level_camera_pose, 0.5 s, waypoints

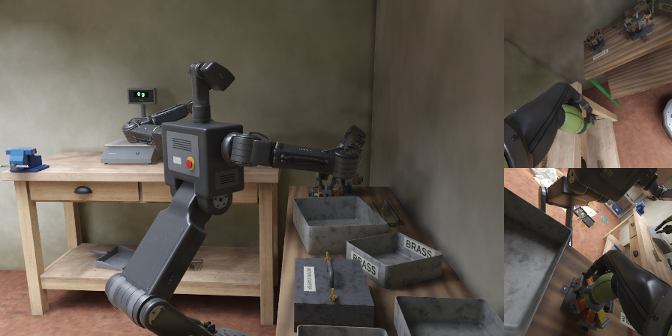R 286 440 1686, 1 100 2, -99 1 10, 8, tips 15 30 124, 16 63 126, 6 44 74, -10 41 66, -21 39 59. L -157 340 2031, 1 100 0, -98 1 -21, 0, tips 15 -36 124, 16 -58 125, 6 -43 75, -10 -40 66, -21 -39 59. Base. Camera 562, 0 21 98, 100 2 0
R571610672501600502401501510008t500500500i500500500m500500500r500500500l500500500 L461585758501600500402501479000t500500500i500500500m500500500r500500500l500500500 B500500500

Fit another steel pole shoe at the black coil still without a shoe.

R571610672500600500401500511000t501511498i501489498m500500499r499500499l500500501 Li500499501m499500500r500500501
